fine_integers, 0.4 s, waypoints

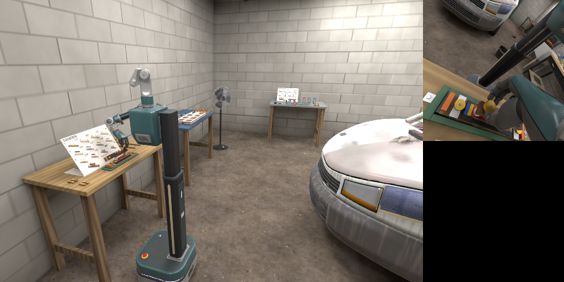R 451 -213 114, -1 0 -100, -99 15 1, 21, tips 15 28 125, 24 66 126, 6 64 126, -10 40 66, -21 39 59. Base. Camera -759 1225 768, 29 -90 -33, -95 -30 0
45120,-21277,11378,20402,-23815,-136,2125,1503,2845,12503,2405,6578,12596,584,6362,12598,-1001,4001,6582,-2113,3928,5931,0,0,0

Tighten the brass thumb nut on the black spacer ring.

45077,-21437,11379,11018,-29346,-83,418,1682,4453,11991,2297,5422,12292,586,5664,12264,-999,3999,6169,-2019,3930,5587,0,2,1
